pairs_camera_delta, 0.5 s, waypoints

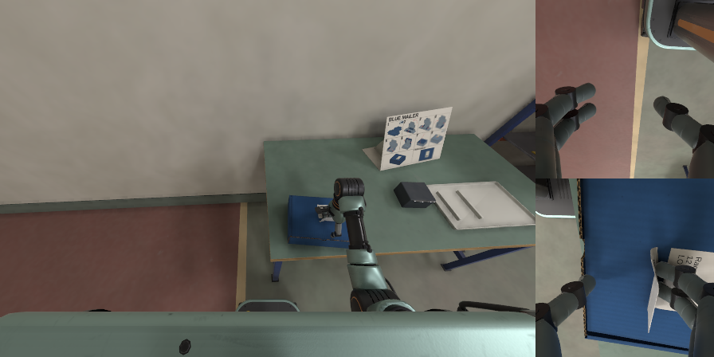R 254 194 730, 0 69 72, -7 -72 69, 60, tips 0 -39 146, 12 38 146, -12 37 146. L -287 768 532, 0 79 61, 100 0 0, 60, tips 0 39 145, 12 -38 147, -12 -38 147. Base. Head 0 52. Camera 1596, 0 -62 -78

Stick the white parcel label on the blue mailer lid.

R: position x=+1 y=-7 z=+4 rotation rx=+0.6 ry=+0.7 rz=+1.0 grip=-14 thumb thumb_x=+0 thumb_y=+11 thumb_z=+0 index index_x=+0 index_y=-3 index_z=+0 middle middle_x=+0 middle_y=-3 middle_z=+1 | L: position x=+0 y=+0 z=+0 rotation rx=+0.0 ry=-0.1 rz=+0.0 thumb thumb_x=+0 thumb_y=+0 thumb_z=+0 index index_x=+0 index_y=+0 index_z=+0 middle middle_x=+0 middle_y=+1 middle_z=-1 | base forward=+0 left=+0 turn_left=+0.0 | head pan=-0.1 tilt=+0.0
